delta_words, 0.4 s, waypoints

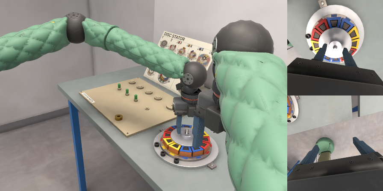R 151 314 382, 0 100 0, 57 0 -82, 110. L 164 506 766, 0 100 0, 100 0 8, 52. Camera 1437, 1 44 90, 100 -2 0

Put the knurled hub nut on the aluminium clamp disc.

R right 0 tipaway 0 L left 37 up 28 away 25 ccw 2 close 5
